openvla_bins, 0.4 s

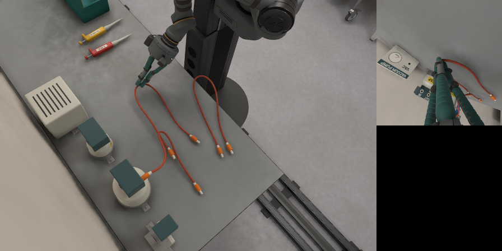R -190 -169 1188, -59 66 47, 54 -11 83, 8. Base. Camera 1064, 6 -42 -91

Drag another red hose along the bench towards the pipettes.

87 93 156 128 128 128 1 128 128 128
